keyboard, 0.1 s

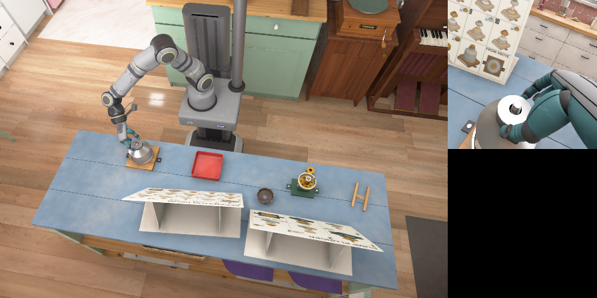R -396 1074 655, 46 88 -10, -20 0 -98, 28, tips 13 11 105, 13 65 105, 5 37 53. Base. Camera 1203, -1 86 51, 100 1 0

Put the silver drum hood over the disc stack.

> x1 thumb -3 -23 4 index -2 21 5
